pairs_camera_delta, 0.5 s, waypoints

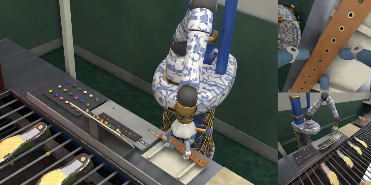R 159 216 1542, -2 81 58, -74 38 -55, 56, tips 0 -36 138, 31 18 137, -31 18 137. Base. Camera 1068, 2 -82 -57

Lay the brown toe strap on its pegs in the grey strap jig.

position x=+0 y=+2 z=+2 rotation rx=-0.1 ry=+0.0 rz=+0.0 grip=-9 thumb thumb_x=+0 thumb_y=+5 thumb_z=-5 index index_x=-4 index_y=-3 index_z=-5 middle middle_x=+4 middle_y=-2 middle_z=-5 | base forward=+0 left=+0 turn_left=+0.0
